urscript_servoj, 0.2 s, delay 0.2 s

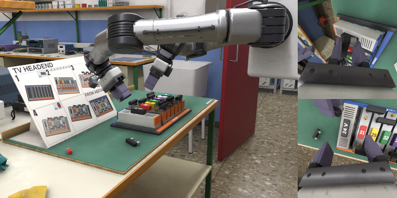R joints 74 7 -85 109 48 -89 77, 450 111 190, 43 21 -88, 38 -93 -4, 75. L joints 88 26 -109 69 125 -97 116, 532 176 146, -62 -9 -78, 77 -25 -58, 25. Torso joints 410. Base. Camera -74 1098 417, 46 -85 -25, -88 -47 -1
servoj([1.2854, 0.1240, -1.4847, 1.9009, 0.8332, -1.5587, 1.3414]) # right
rq_move(53) # right
servoj([1.5376, 0.4623, -1.9043, 1.2072, 2.1745, -1.6880, 2.0220]) # left
rq_move(187) # left
set_torso([0.410])
set_base([0.000, 0.000, 0.0000])

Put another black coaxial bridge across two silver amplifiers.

servoj([1.3078, 0.1194, -1.4969, 1.9024, 0.7631, -1.5020, 1.2874]) # right
servoj([1.5429, 0.5001, -1.8892, 1.2548, 2.3116, -1.6747, 2.3349]) # left
rq_move(214) # left
set_base([0.000, 0.000, -0.0004])
